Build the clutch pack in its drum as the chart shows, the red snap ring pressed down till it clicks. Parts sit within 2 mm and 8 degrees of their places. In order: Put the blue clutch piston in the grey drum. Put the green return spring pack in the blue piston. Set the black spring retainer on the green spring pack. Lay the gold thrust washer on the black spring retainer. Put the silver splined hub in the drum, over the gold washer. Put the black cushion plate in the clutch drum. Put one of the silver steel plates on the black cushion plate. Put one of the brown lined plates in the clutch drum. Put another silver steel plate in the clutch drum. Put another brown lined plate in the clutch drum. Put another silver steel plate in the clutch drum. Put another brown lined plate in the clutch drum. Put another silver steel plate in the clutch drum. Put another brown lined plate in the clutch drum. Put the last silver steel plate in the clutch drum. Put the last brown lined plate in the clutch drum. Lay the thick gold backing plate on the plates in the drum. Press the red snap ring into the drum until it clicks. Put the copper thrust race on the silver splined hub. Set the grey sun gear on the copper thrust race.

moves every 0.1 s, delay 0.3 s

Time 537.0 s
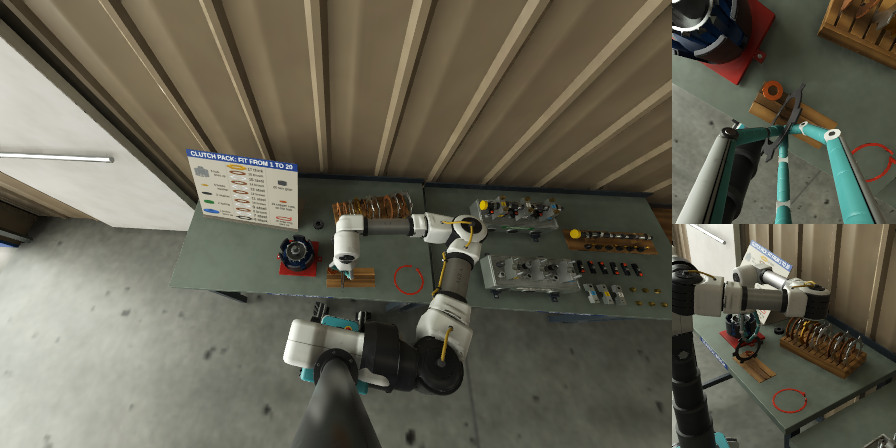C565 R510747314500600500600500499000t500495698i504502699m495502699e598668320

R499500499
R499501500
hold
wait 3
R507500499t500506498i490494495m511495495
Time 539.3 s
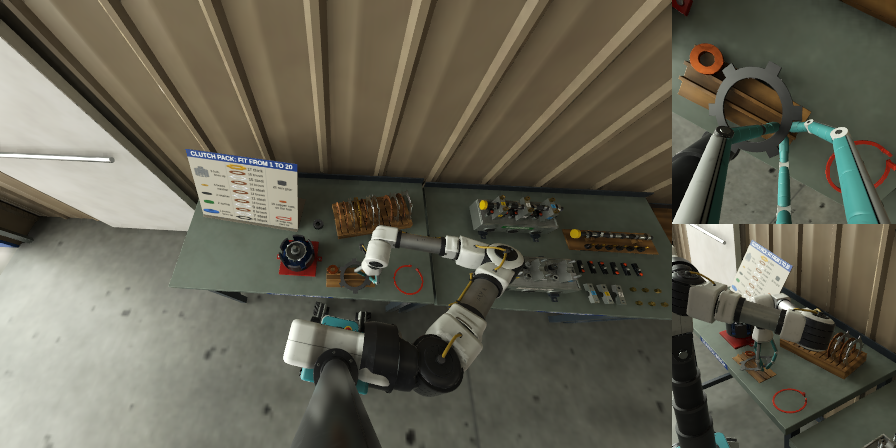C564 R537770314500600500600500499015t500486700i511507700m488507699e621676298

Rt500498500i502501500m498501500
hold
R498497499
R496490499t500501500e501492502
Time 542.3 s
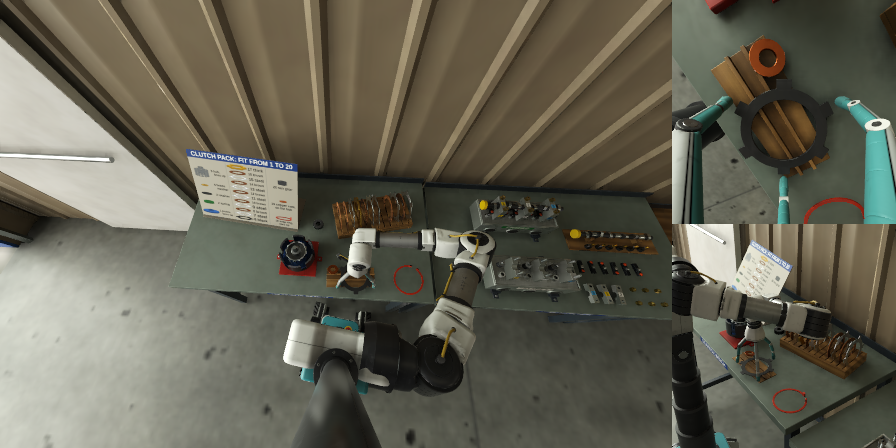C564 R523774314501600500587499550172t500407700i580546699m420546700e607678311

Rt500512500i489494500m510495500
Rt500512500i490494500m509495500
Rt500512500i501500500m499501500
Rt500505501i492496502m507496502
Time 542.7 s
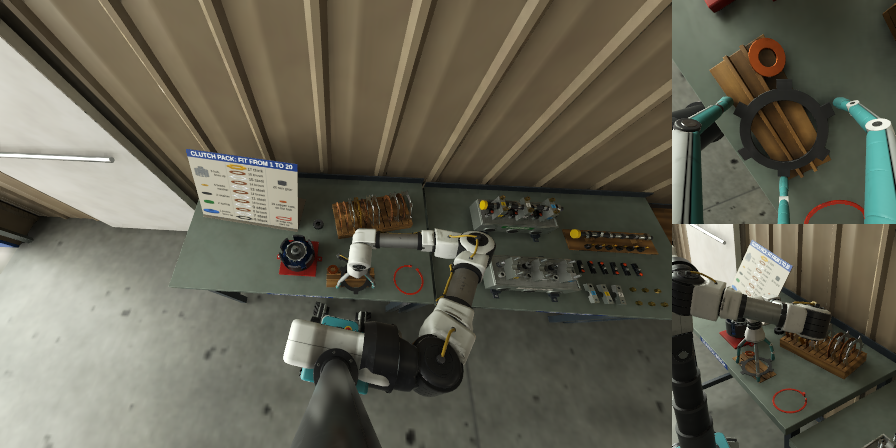C564 R523775314500600500587500550160t500412700i574543700m425543700e607678311

Rt500511503i479488504m520488504
Rt500518503i467480503m533480504
R498498499t500521503i467481503m534482504
R498490499t500522503i468483503
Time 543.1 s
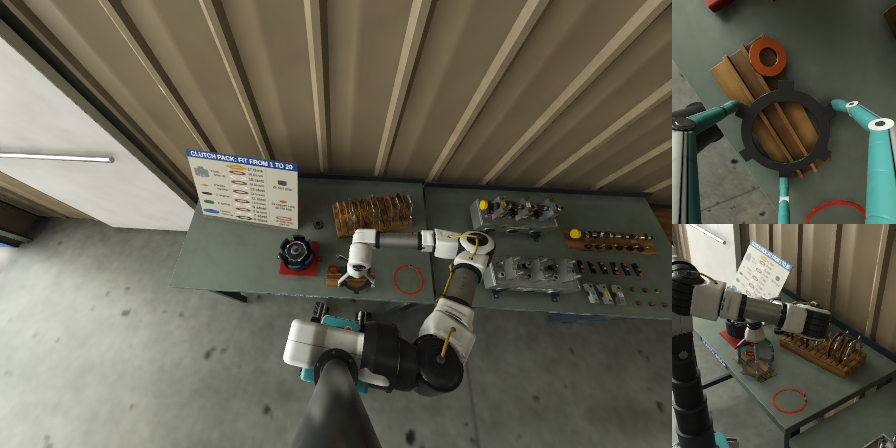C564 R523775314500600500587500550154t500419699i572542699m426543699e607678311

R497478500
R495461501500499500500i468484503m532483504
R490447503500498500500
R481437505500496500500e490465515
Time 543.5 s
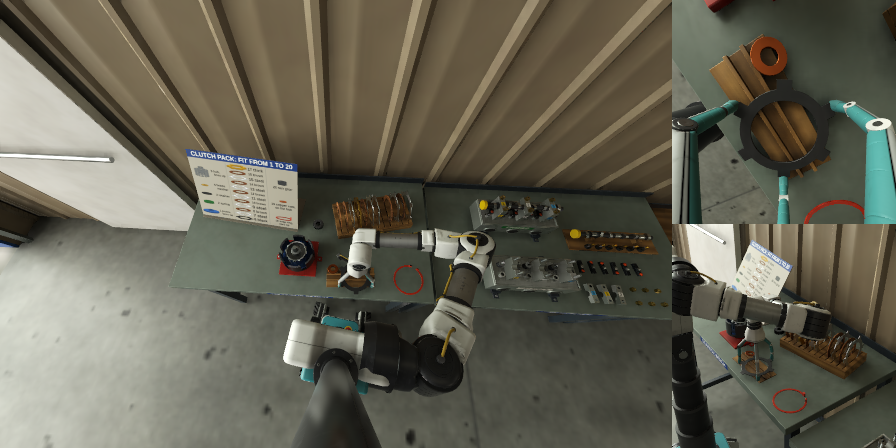C564 R522774314500600500587500550152t500419699i570541700m427542700e607677311

R470434509500494500500
R458439513500492500500m532484504
R447448516500490500500
R439458520500488500500
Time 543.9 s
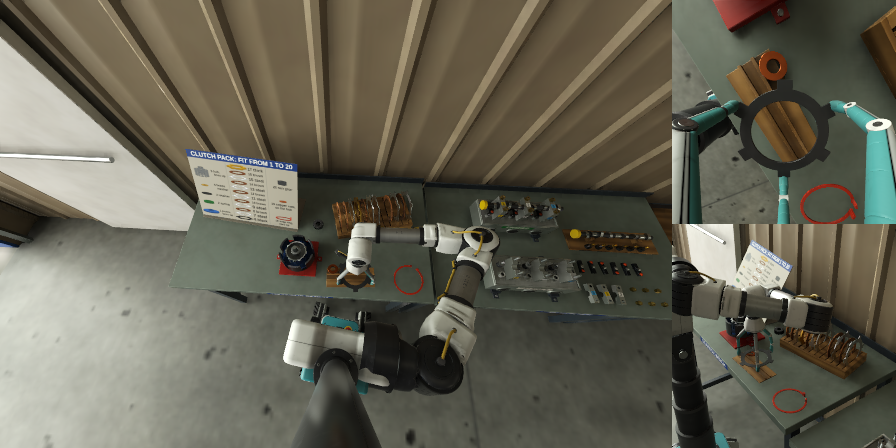C564 R520761315500600500586500551152t500419700i570541700m427542700e607671313

R433467522500487500500
R430473523500486500500
R428477523500486500500
R428478523500486500500i468485503m533485504
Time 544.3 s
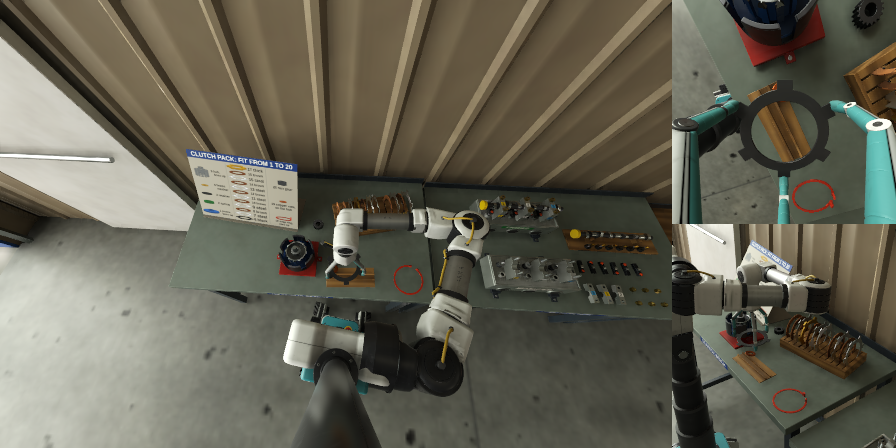C564 R505744321500600500580500560152t500419700i570541700m427542700e590662324

R427480523500486500500
R428486523500486500500
R429495523501486501500
R439514520501488501500
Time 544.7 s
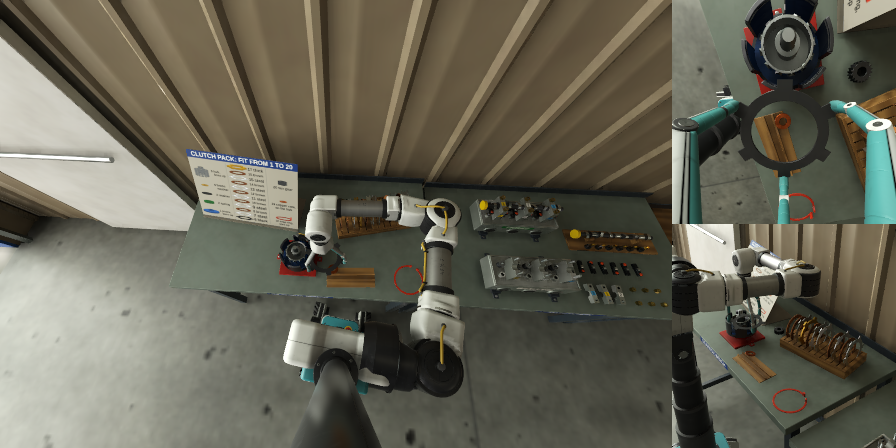C565 R487738327501600500572500570151t500419700i570541700m427542700e574659330

R451531516501490501500
R469538509
R483535504
R493523502501498501500
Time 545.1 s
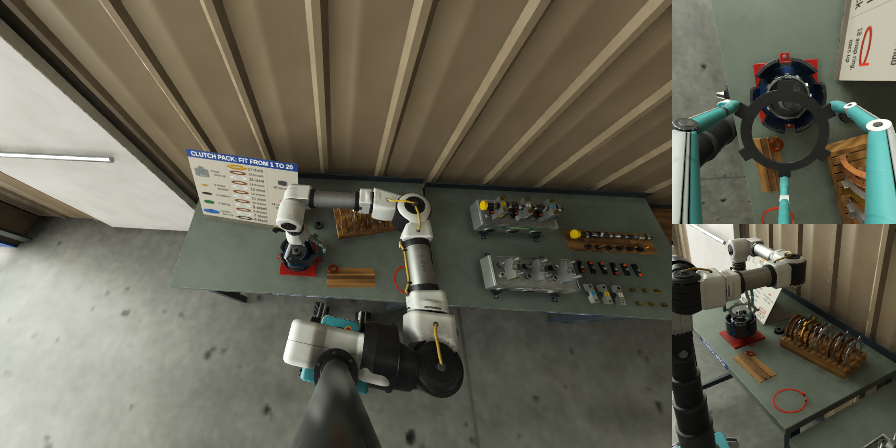C565 R465737335501600499560500580152t500420700i570542700m427543700e551660332

R498512500
hold
Ri467485503
hold
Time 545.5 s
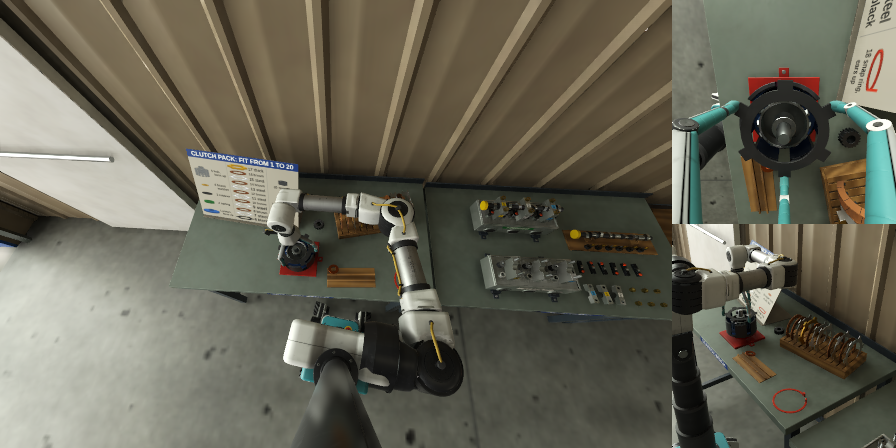C565 R459746337501600500556500583152t500420700i570542700m427543700e547664332

hold
R499499499
hold
R499501498
R499502498499500499500
R499505497
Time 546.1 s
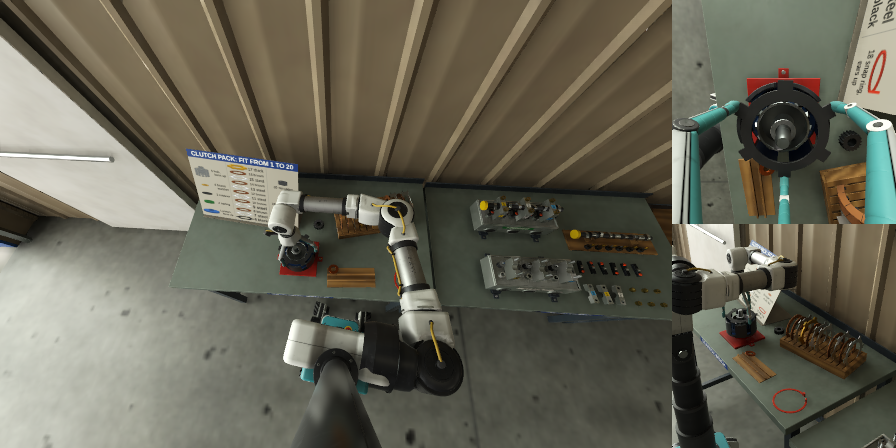C565 R459748337500600500556500583152t500420700i570542700m427543700e547665332

R498506498t499520503i467485503m534485504
R498508498
R499510498
R499515499
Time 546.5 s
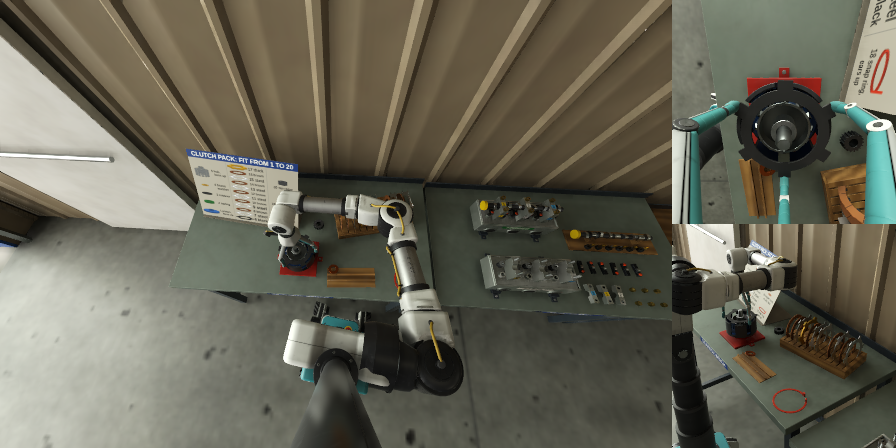C565 R459749337501600499556500583151t500420700i570543700m427543700e546666331

R500520499
R499526499
R500530499
R500528499
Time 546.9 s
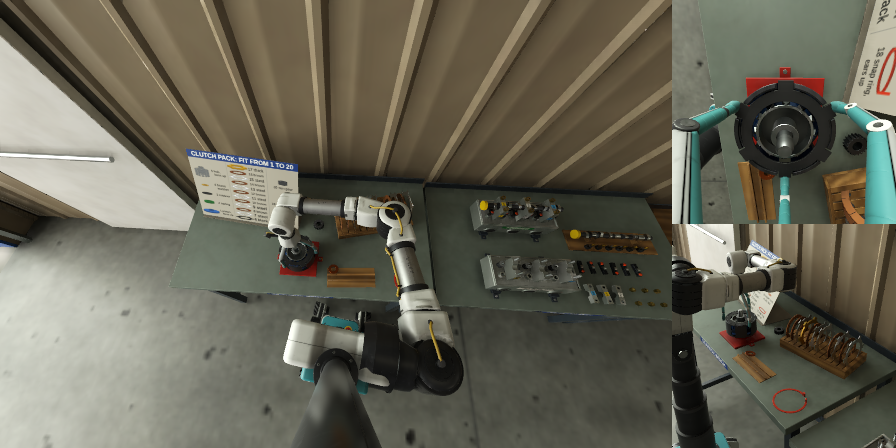C565 R458752337501600499556500583151t500421700i570543700m427544700e546667331

R500522499
R499514499
hold
hold
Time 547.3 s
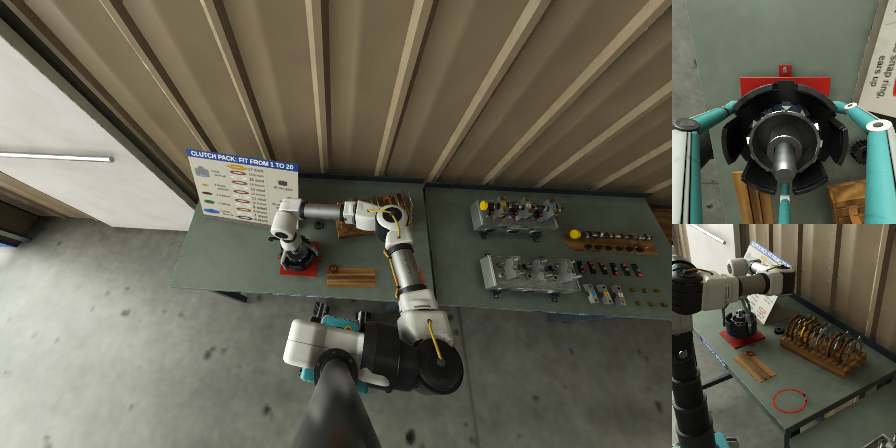C565 R459761337501600499556500583152t500421700i570543700m427544700e545671330

hold
Rt499514502i475489503m526489504
Rt500505501i492496502m509496502
Rt500499500i501500500m499500500
Rt500499500i501501500m499501500
Rt500498500i501501500m499501500
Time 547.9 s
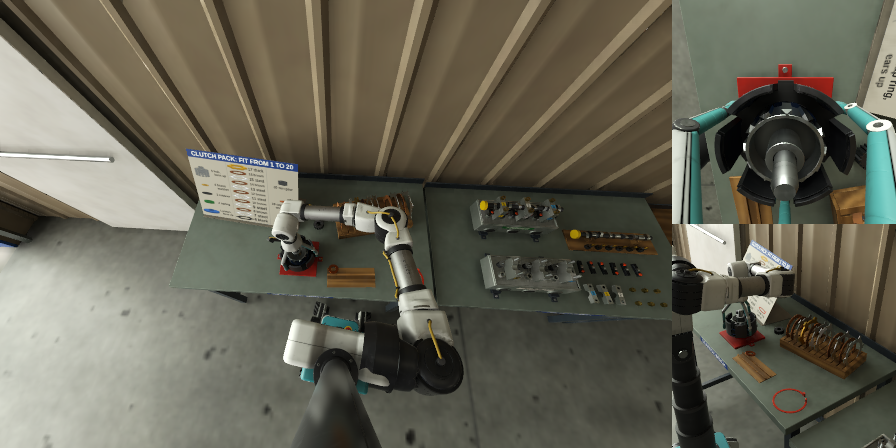C565 R458764337501600499556500583155t500419700i572544699m425545699e545673330

Rt500498500i501501500m499501500
Rt500493500i504502500m496502500
Rt500493500i505502500m495502500
Rt500495500i504501500m498500500
Rt500498500i502499500m501498500
R500497499m501498500
R500487499
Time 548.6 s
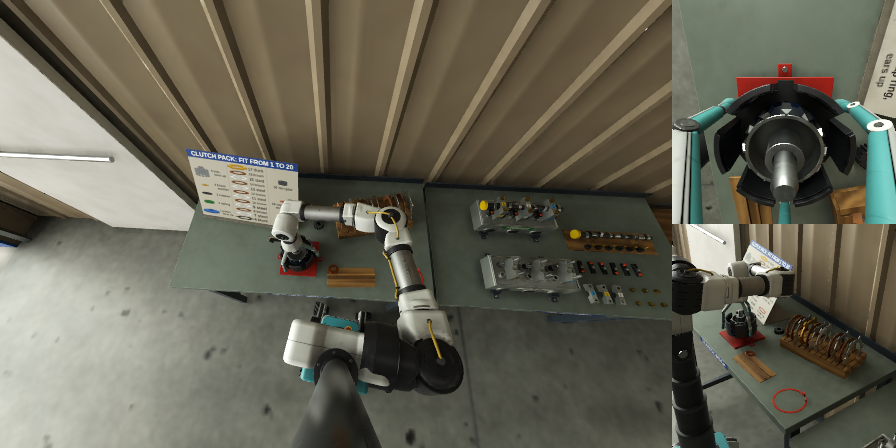C565 R458764337501600499556500583169t500410700i578547699m420547699e545673330

R501474500
R503457503500501500500
R508444507500503500500t500502500i497498500m503498500
R516437513500506500500t500508500i492495500m508496500
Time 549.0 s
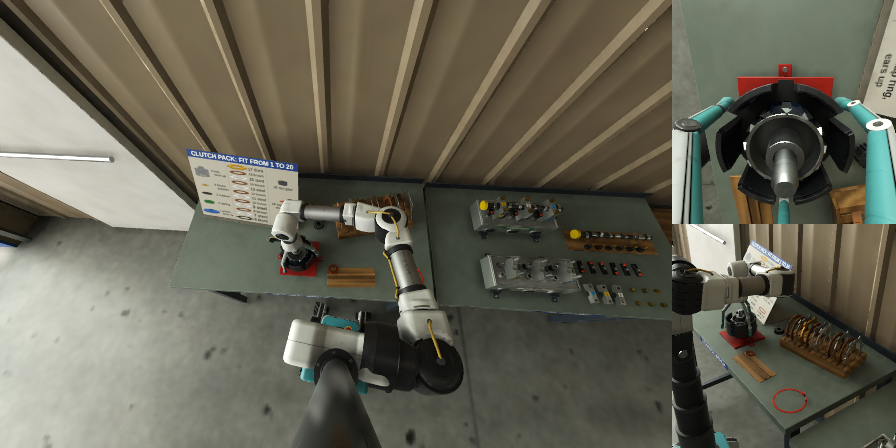C565 R458762337501600499556500583168t500409700i578546699m422545699e545673330

R525436520500510500500t500511500i489493500m511494500
R536443528500514500500t500511500i489494500m510494500
R544452534500517500500t500511500i489494500m510494500
R550462538500519500500t500511499i489494500m511494500
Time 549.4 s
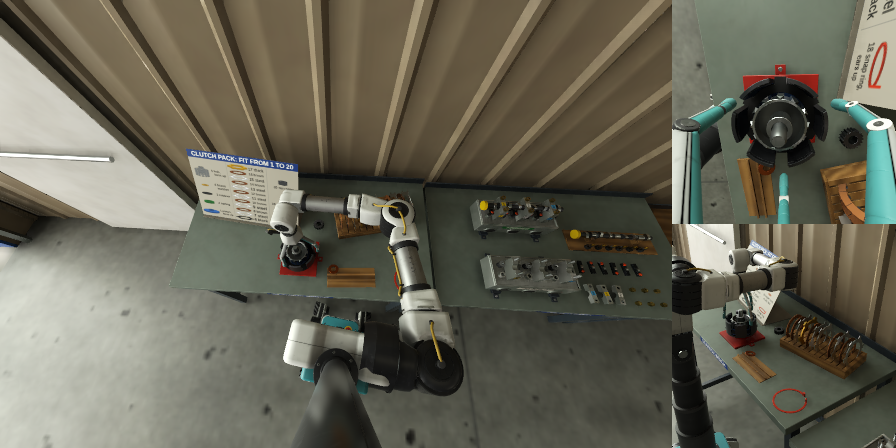C565 R461747340500600499559500581155t500416700i572542699m428542700e548665332

R554470541500520500500t500511500i489493500m511494500
R557476543500521499500t500511500i489493500m511494500
R558479544500521499500t500512500i489494500m511494500
R558481545500522499500t500512500i489494500m510494500
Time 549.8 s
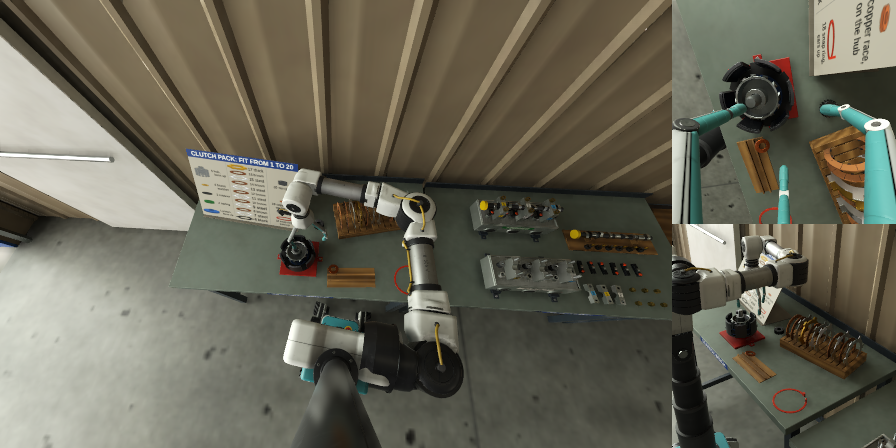C565 R476731351500600499574501568118t500433699i556532699m444533699e563655332

R558481544501522500500t500512500i489494500m510494500
R558482544501522500500t500512500i490494500m510494500
R558483544501522500500t500512500i490494500m510494500
R558489545501522499500t500512500i490494500m510494500
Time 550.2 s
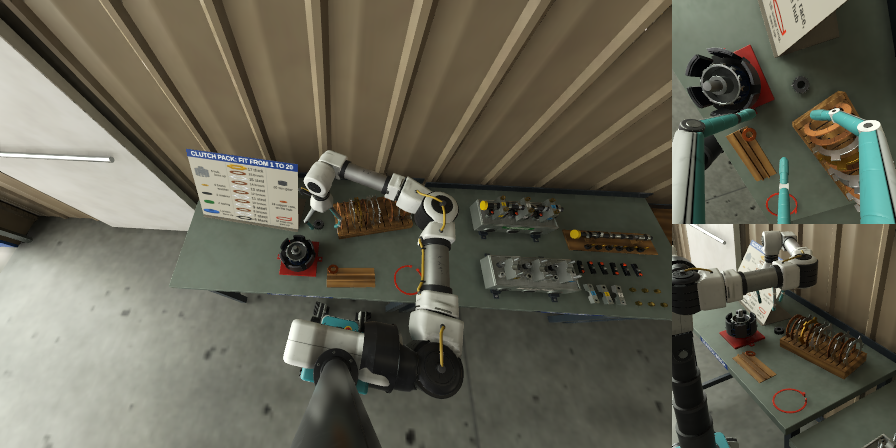C565 R494725365500600499587500550087t500449700i541524699m457525699e575652330

R556499544500521499500t500512500i490494500m510494500
R548519537500518499500t500512500i490494500m510494500
R538537529500514500500t500512500i490494500m510494500
R524546518501509500500t500512500i490494500m510494500
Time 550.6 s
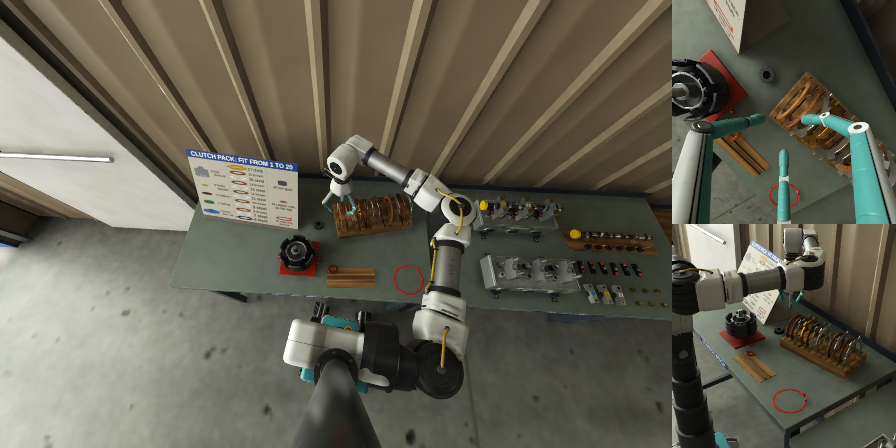C565 R511722378500600500596500529056t500465700i529517699m470517699e584650327

R513545510t500512500i490494500m510494500
R505539504t500502499i498499499m502499499
R501533500501501499500t500509497i490494496m511494496
R498528499t500504500i497499500m504498500
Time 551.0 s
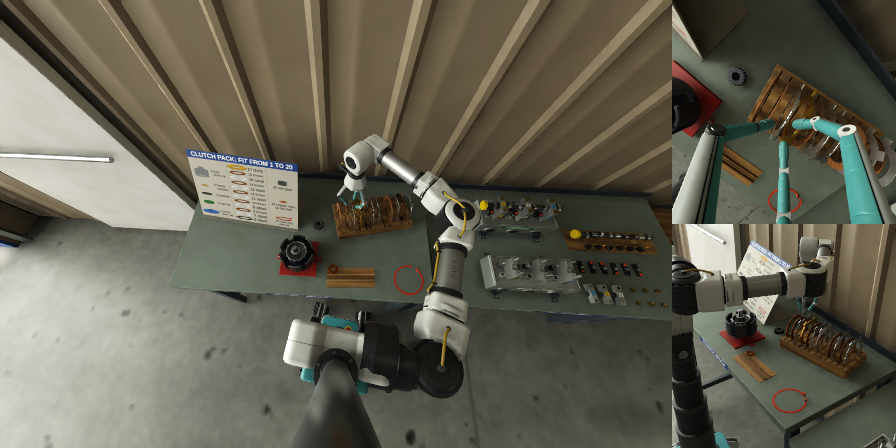C565 R521733386500600499599501516025t500481700i516509699m483510700e587656325

R498524499t500502501i499500501m501499501
R498516499t500499501i501500501m499500501
Rt500509497i488493496m512493496
Rt500502500i498499500m502499500
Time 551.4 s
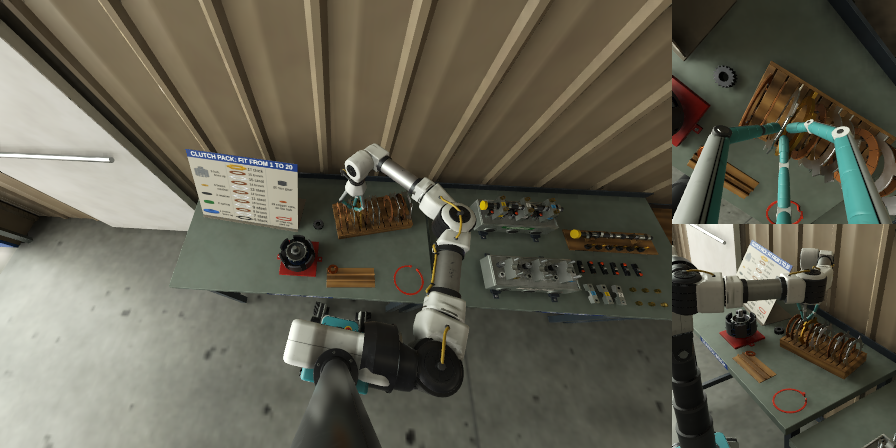C565 R522743386500600500599500516014t500486699i511507698m488507699e586661325

Rt500508498i491495497m509495497
Rt500495502i506504503m494503503
Rm495503502
hold
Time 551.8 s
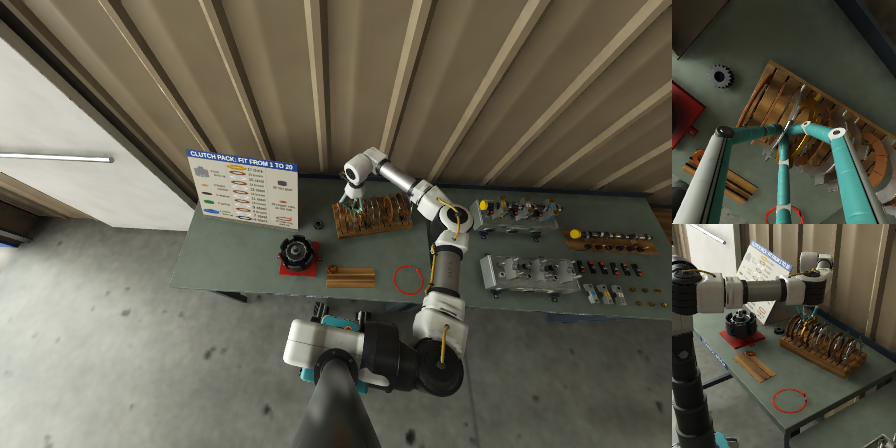C565 R522746386500600500599500516002t500491698i505503697m494503697e586662325

Rt500499500
hold
R499498499i501500500
hold
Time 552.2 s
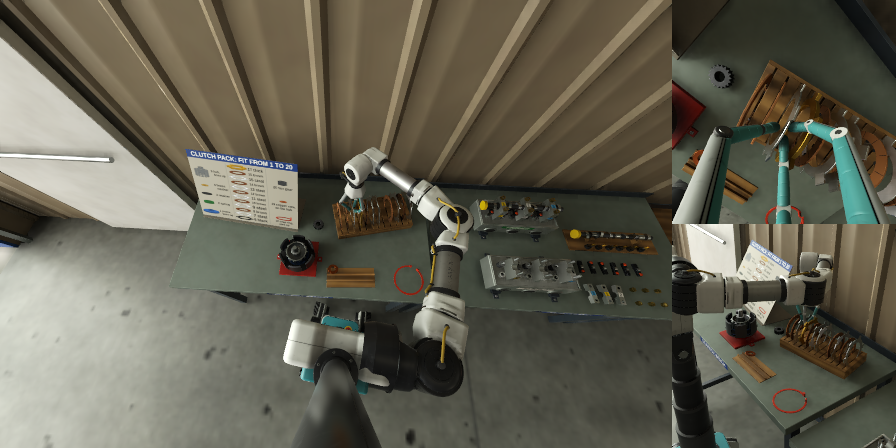C565 R522746386500600500599500516013t500486700i511507700m489506699e586662325

hold
hold
R498497499
R498496499t500502500i497498500m502499500
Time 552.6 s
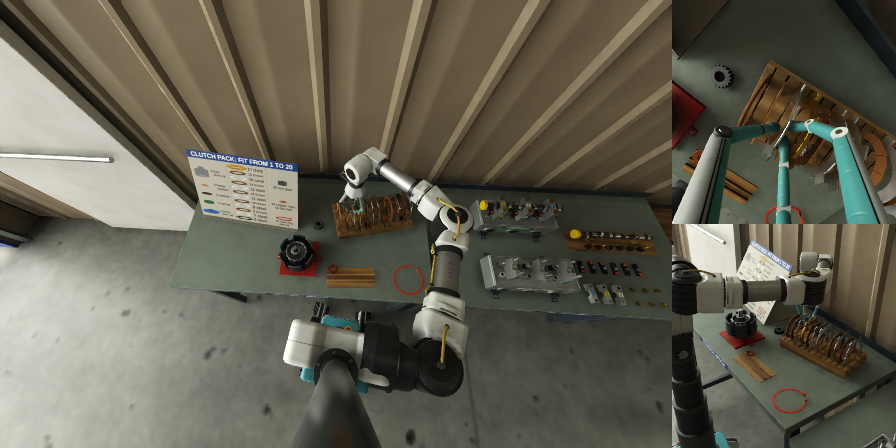C565 R522745386500600500599500516014t500486699i512507700m489506699e586662325

Rt500505500i495497500m504498500
Ri495497500m504498500
Rt500505500i495497500m504498500
Rt500501500i495497500m504498500
Rm504497500
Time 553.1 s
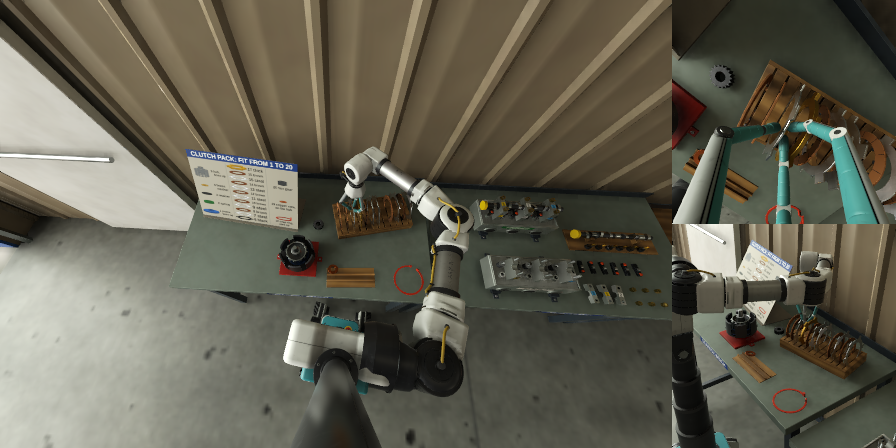C565 R522745386500600500599500516009t500489699i509505700m491505699e586662325

Rt500502499m501499499
Rt500507498i493496496m506497497
Rt500511497i488493494m511494495
Rt500511496i487492493m512493494
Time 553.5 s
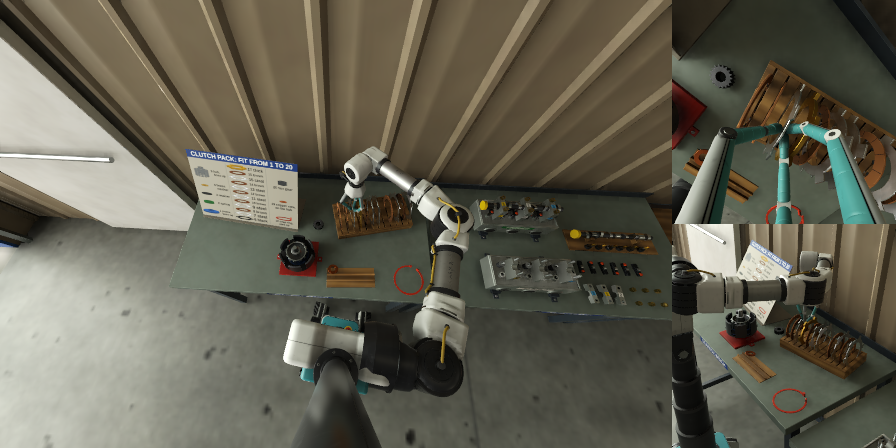C565 R521745386500600500599500516002t500491700i505503701m494503700e586662325

R499496499m512493495
R499488499i487492494
R499478498
R500465492
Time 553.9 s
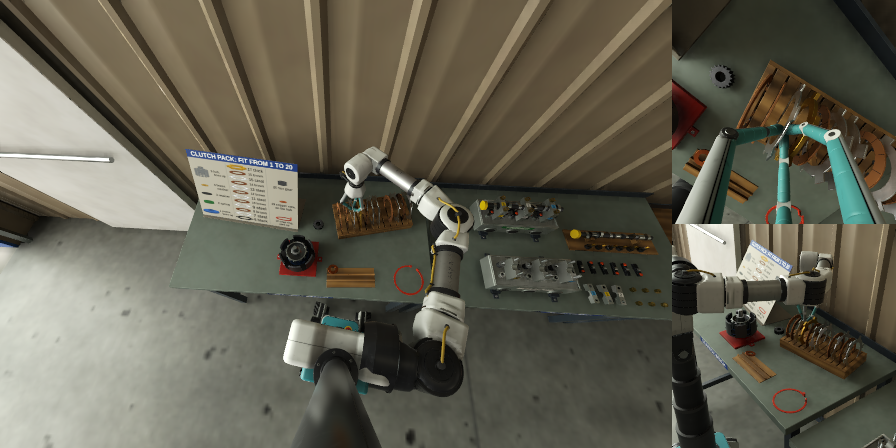C565 R521745386500600500599500516000t500494699i504502699m495503699e586662325

R501458482
R504464464
R507477446
R508489433
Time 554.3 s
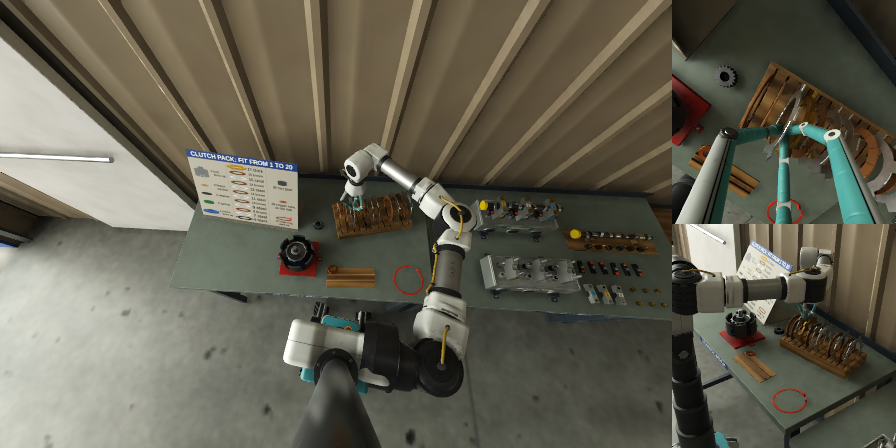C565 R522737384500600500599500516000t500494699i503502699m495503699e588658325

R506497426499501500500
R502501424499502500500t500509497
R496504424499503500500
R490506425499505500500
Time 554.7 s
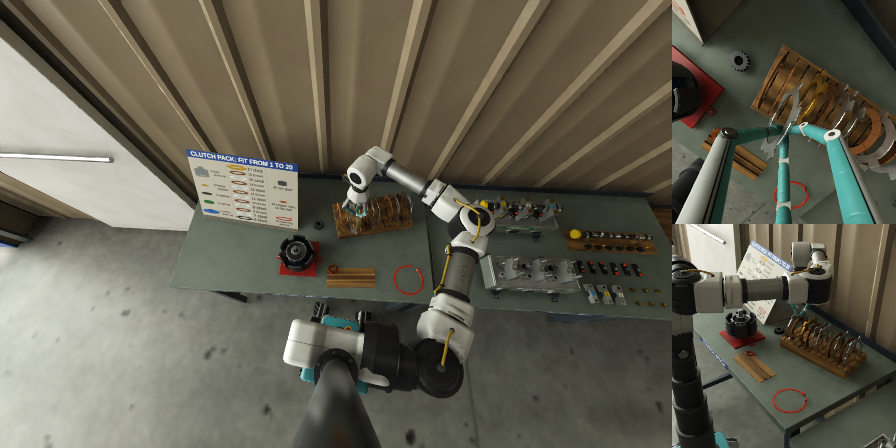C565 R524732368500600501599500515000t500494699i503502699m495503699e599655320

R485507426499506500500
R480509427499507500500
R476510429499507500500
R472511430499507500500e486507508
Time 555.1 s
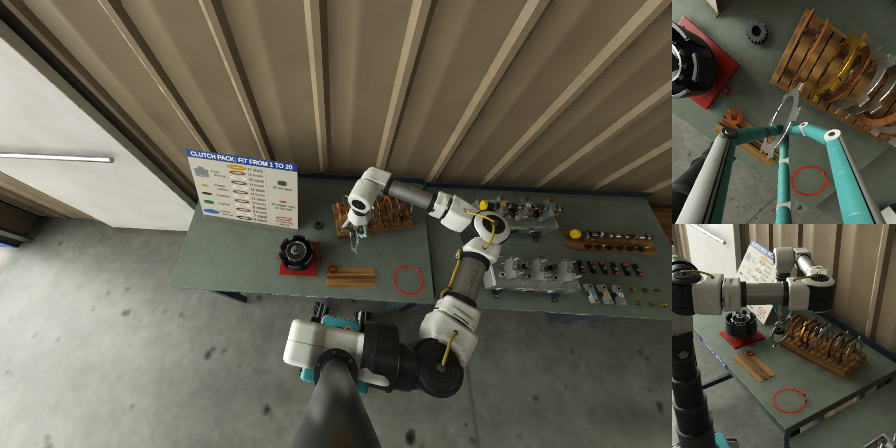C565 R522734345500600501599500511000t500494699i503502699m495503699e605657316

R471513433499508500500e482511510
R475519444499507500500e480513510
R481525457
R489526474500503500500
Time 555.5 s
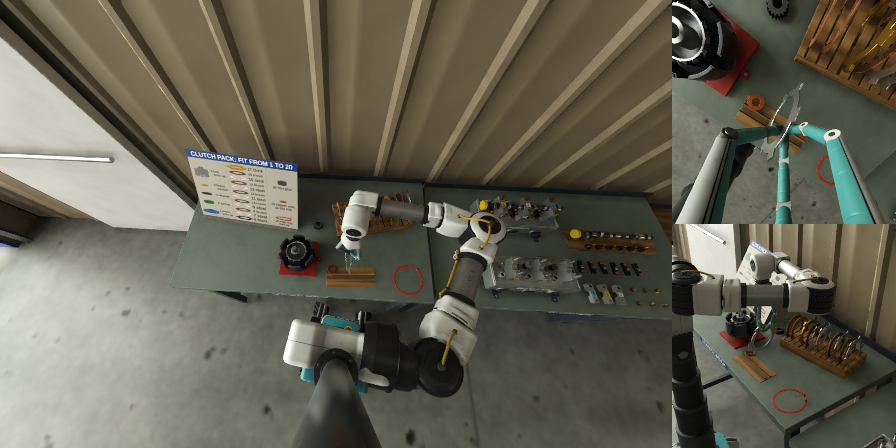C565 R514737325500600501600500504000t500494699i503502699m495503699e602659318

R494522486
R497514494
hold
hold
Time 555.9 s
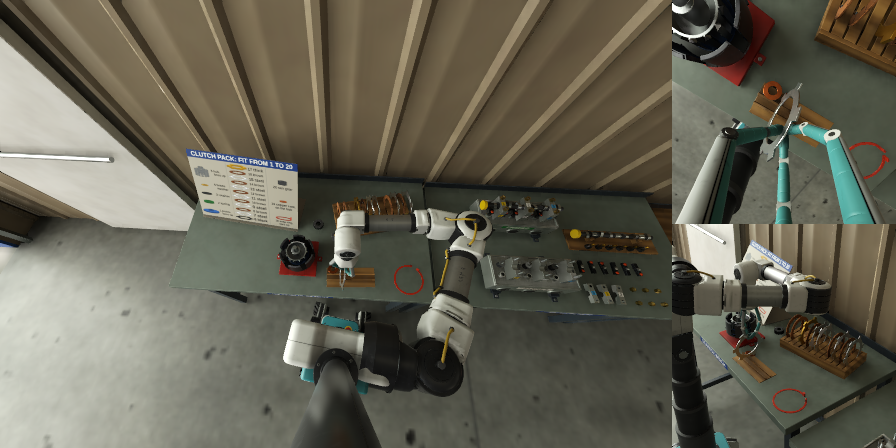C565 R510743315500600500600500499000t500494699i503502699m495503699e598663320

hold
hold
hold
hold
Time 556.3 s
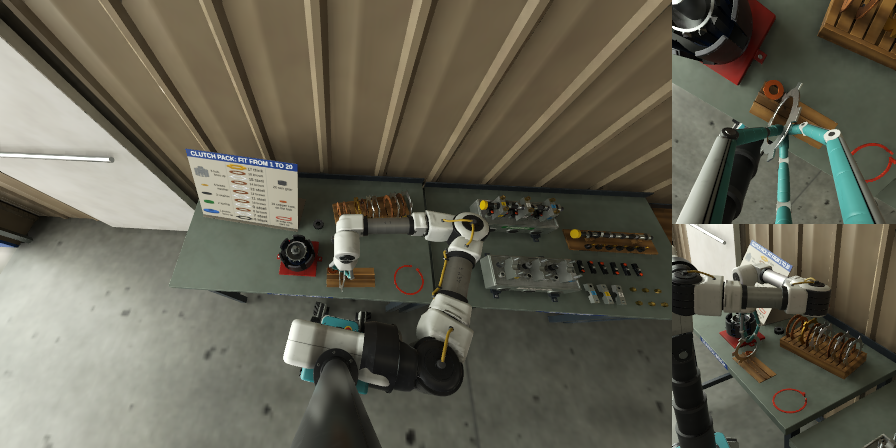C565 R510746314500600500600500499000t500495699i503502699m495502699e598665320

hold
R499500499
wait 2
R506501499t500507497i489494495m510495496
R513502500t500501499i497498498m504498498
R519503500t500495501i505503500m497502500
R523505499t500493501i507505500m494504500
R527509499t500494501
R531513499
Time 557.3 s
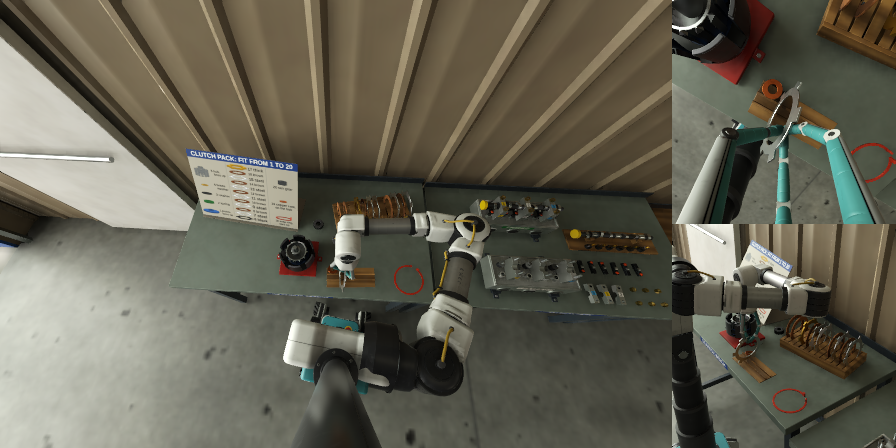C565 R512747314500600500600500499000t500495698i504502699m495502699e599665319

R535519499
R536524499m500500501
R535530499
R531534499
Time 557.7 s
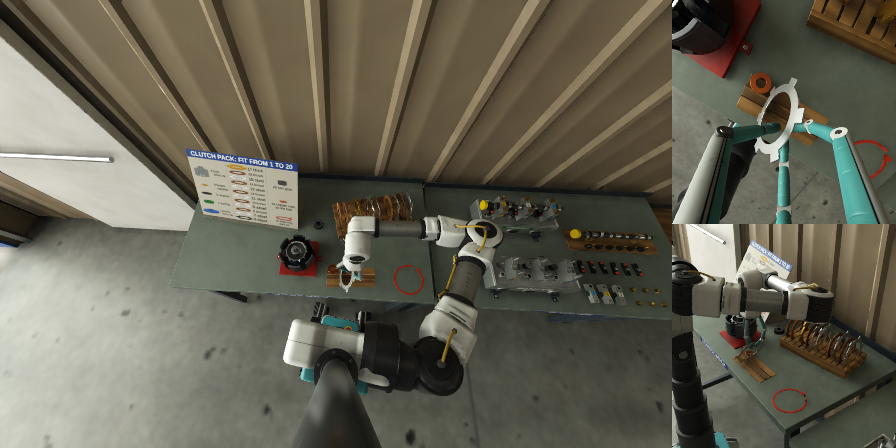C565 R519749314500600500600500499012t500487700i510506699m489507699e607666314

R527538499
R522540499
R516536499m500499499
R511529499t500498499i502500500m498500499
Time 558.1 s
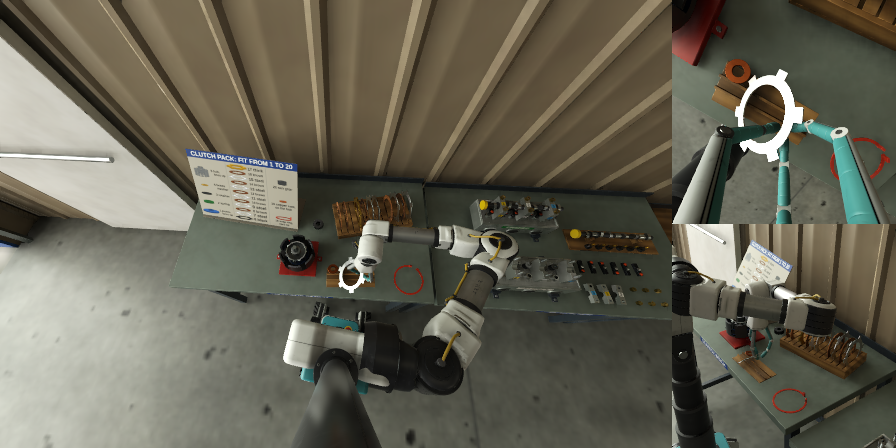C564 R531759314500600500600500499013t500487700i511507699m489507700e618670304

R506519499t500492499i508504500m492504499
Rt500489500i511505500m489506500e503501496
Rt500492500i507504500m492504500
Rt500498500i502501500m498501500
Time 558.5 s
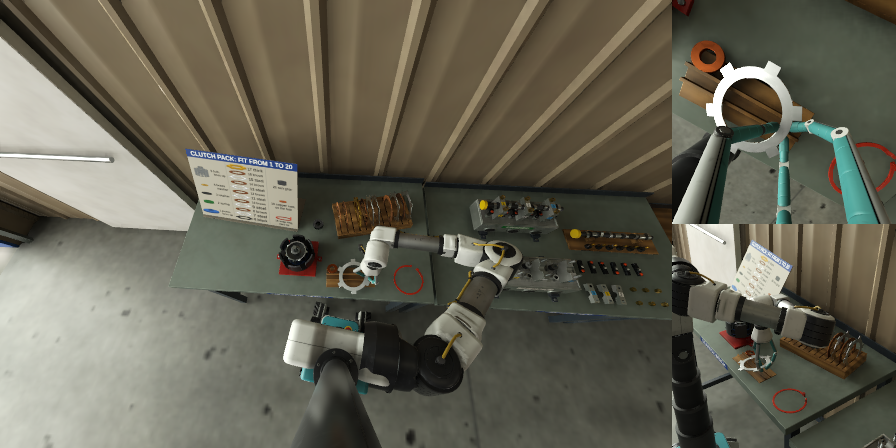C564 R536770314500600500600500499016t500485699i512507700m488507699e620674300

Rt500501500
R499498500
R496490500t500501500
R493482499500499500500t500497500i503502500m498502500
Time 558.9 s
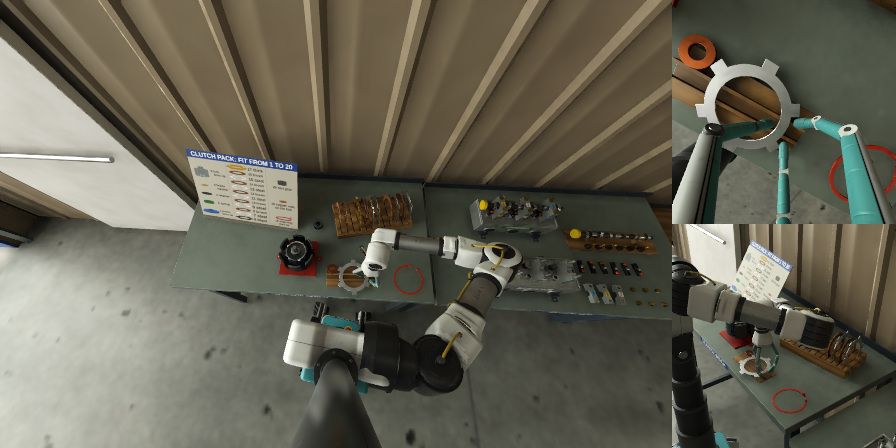C564 R537772314500600500600500499035t500476699i520512700m479512699e620674300

R486482499500494500500t500491500i508505500m493505500
R481488499500487499500t500486500i512507500m488507500
R478495499500482499500t500484500i514508500m486508500
R476499499500478500500t500484500i514508500m485508500
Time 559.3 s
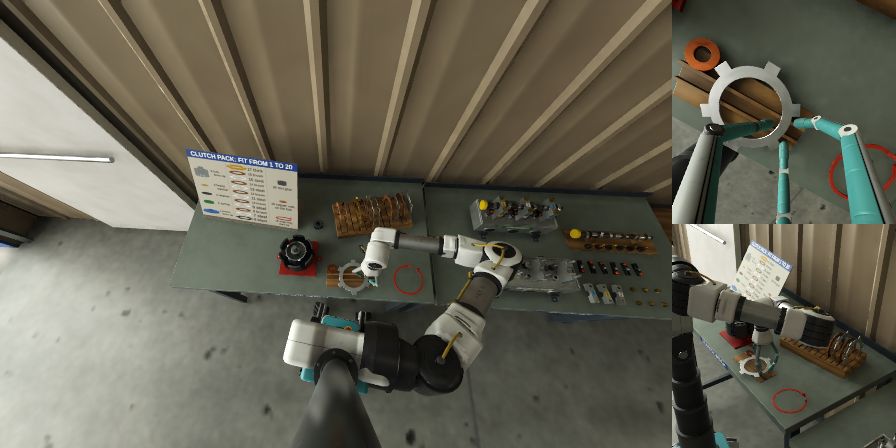C564 R535769314500600500600500500042t500472699i524514700m477514699e620673301

R477501499500477500500t500484500i515509500m485508500
R477502499500476500500t500484500i515509500m485509500
R478502499500477500500t500483500i515509500m485509500
R480501499500478500500t500483500i515508500m485509500
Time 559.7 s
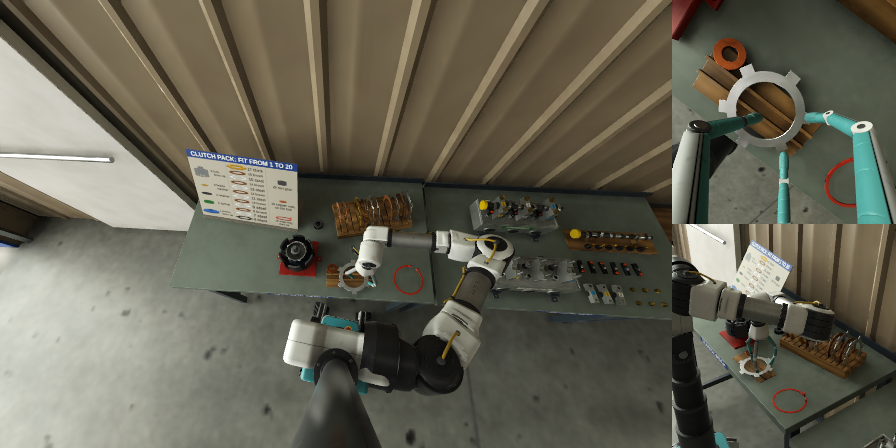C564 R529768314500600500598500520085t500451700i542524700m458524700e614673307

R483500499500482500500t500483500i515508500m485508500
R487500499500486500500t500484500i515508500m485508500
Rt500484500i514509500m485508500
Rt500485500i513508500m487508500
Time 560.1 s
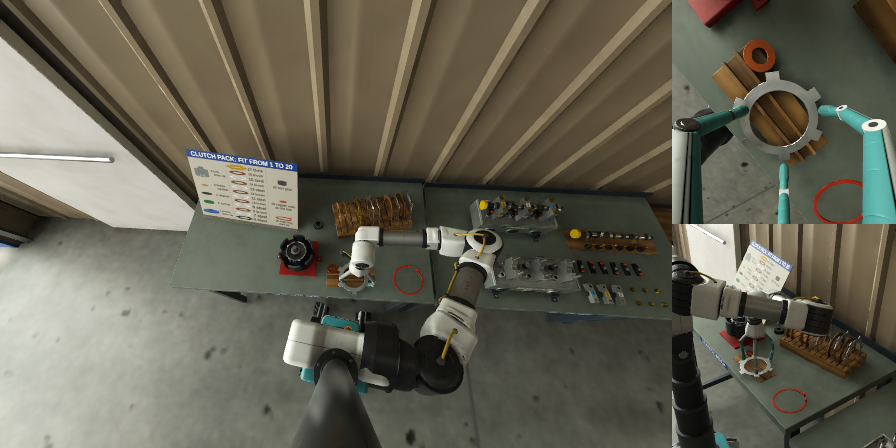C564 R524768314500600500591500540125t500431700i559534700m441534700e610673310

Rt500491500
hold
hold
hold
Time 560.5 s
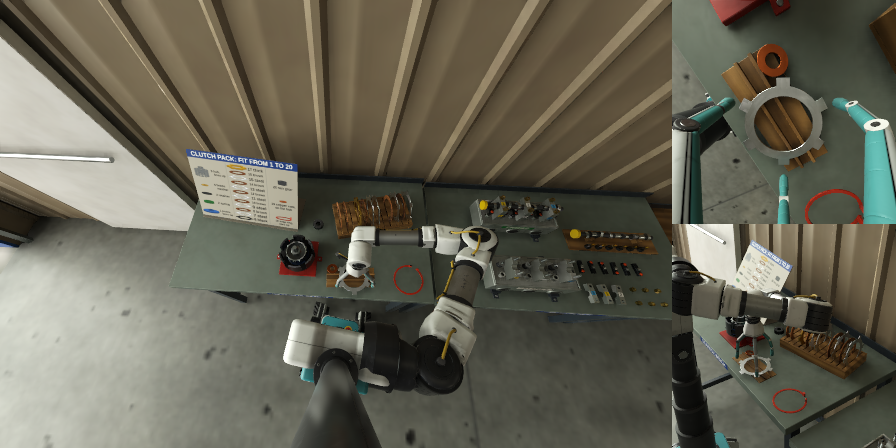C564 R521768314500600500587500549172t500407700i580546700m420546700e607673313

R498506500500499500500
R497513500
R497518500
R497518499
R498512499
hold
R499502500
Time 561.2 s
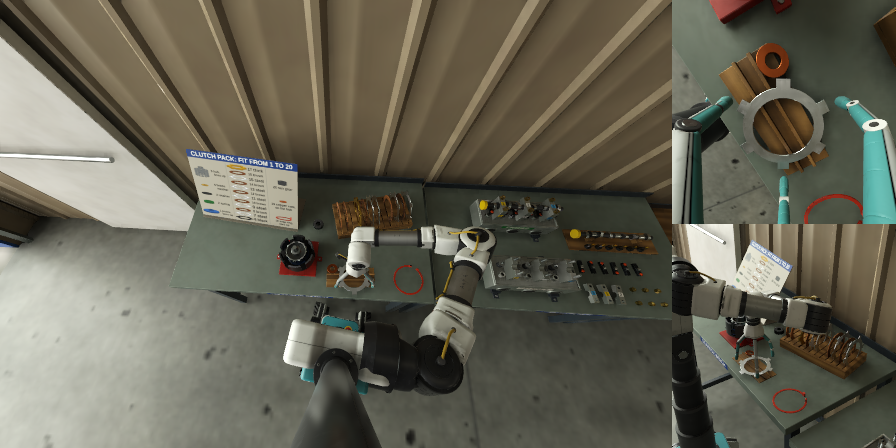C564 R521772314500600500587500550172t500407700i580546700m420546700e606676313

Rt500502500i499499500m502499500
R499500499t500508500i494496500m507496500
Rt500512500i491495500m510494500
Rt500512500i491495499m509494500
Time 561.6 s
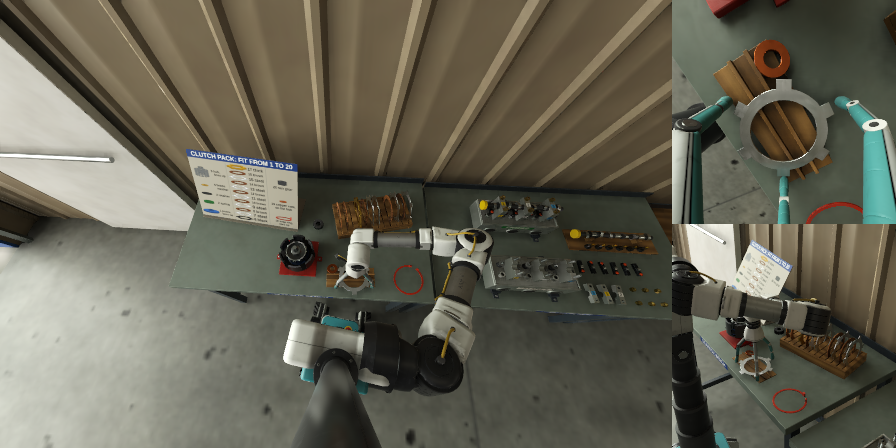C564 R521775314500600500587500550172t500407700i580546700m420546700e606677312

Ri492495499m499500500
Rt500505501i495497502m507496502
Rt500513503i485490504m520488504
Rt500521503i474484505m533481504
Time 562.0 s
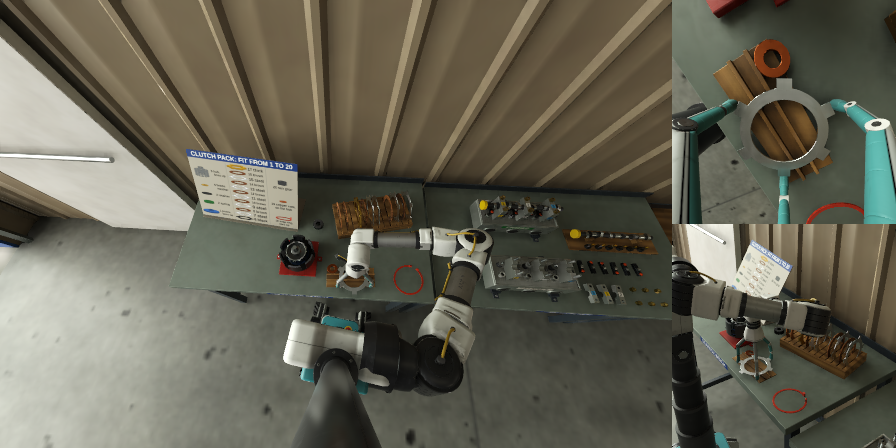C564 R521775314500600500587500550154t500417699i572542699m427543699e606677312

R499497499t500523503i471482504m532481504
R498489500i471483504e502491501
R498477500
R494460501500499500500
